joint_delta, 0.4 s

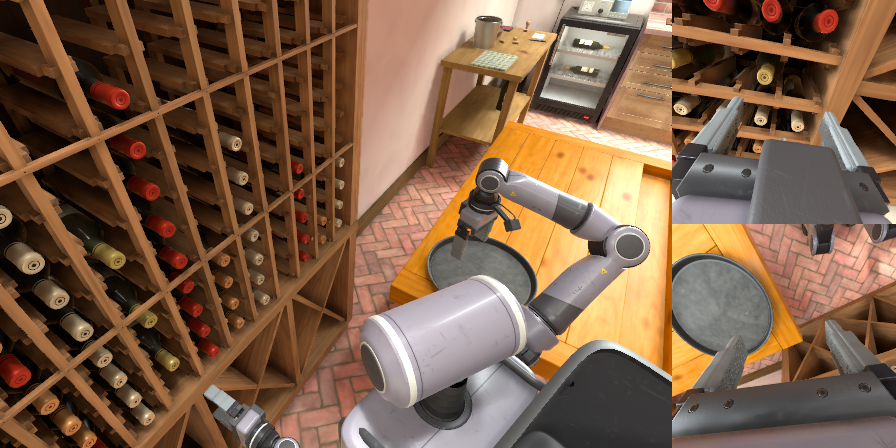R joints 18 127 14 110 -43 104 -155, 268 -381 1093, 0 0 -100, 0 100 0, 94. L joints 61 58 -107 135 -38 -102 15, 435 283 856, 96 29 0, 0 2 -100, 94. Torso joints 256. Camera -59 330 1781, 58 -48 -66, -64 -77 0

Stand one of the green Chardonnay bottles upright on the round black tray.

R499501500498501500499500 L498501505502502502496500 T544
